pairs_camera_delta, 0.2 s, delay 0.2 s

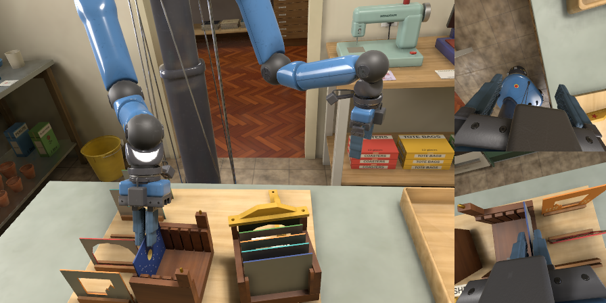R -170 182 712, 0 100 6, -98 -1 20, 14. L 370 -21 940, 11 82 57, -55 52 -65, 94. Base. Camera 675, -11 -82 -57

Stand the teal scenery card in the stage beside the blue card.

R: position x=-3 y=-17 z=-11 rotation rx=+0.1 ry=+0.0 rz=+0.0 | L: position x=+0 y=+0 z=+0 | base forward=+0 left=+0 turn_left=+0.0
